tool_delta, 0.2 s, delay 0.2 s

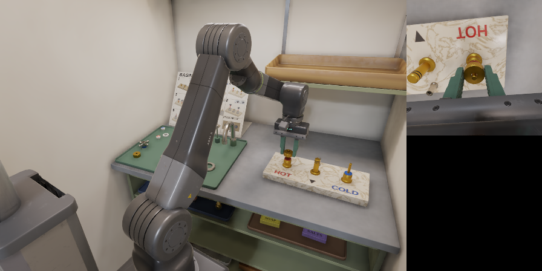R 289 517 810, 0 100 0, -86 0 51, 33. Camera 609, -3 47 88, 100 6 0

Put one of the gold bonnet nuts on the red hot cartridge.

R499500518500500500492
